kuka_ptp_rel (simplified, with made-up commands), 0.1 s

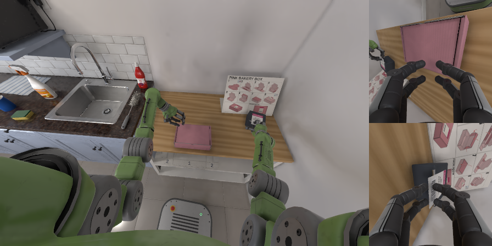R joints 21 0 58 17 28 -19 -21, 712 -413 881, 84 -21 -50, 48 -12 87, 8, tips 19 -12 146, 18 12 147, -18 14 146, -18 -12 147. L joints 8 11 56 31 79 -124 -46, 595 123 952, 3 -57 -82, -5 82 -57, 20, tips 18 18 146, 18 -18 147, -18 -18 146, -18 18 147. Torso joints 762. Base. Camera 108 12 1600, 59 10 -80, 17 -99 0

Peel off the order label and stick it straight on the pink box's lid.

R: PTP_REL {A1 -0.04, A2 0.87, A3 -0.84, A4 -0.21, A5 0.07, A6 0.21, A7 -0.17}
R: GRIP(0.0)
R: SET_index({index_x 0.0, index_y -1.5, index_z 0.0})
R: SET_middle({middle_x 0.0, middle_y -1.2, middle_z 0.0})
R: SET_ring({ring_x 0.0, ring_y 1.5, ring_z 0.0})
L: PTP_REL {A1 0.01, A2 -0.08, A3 0.07, A4 0.04, A5 0.02, A6 -0.04, A7 0.02}
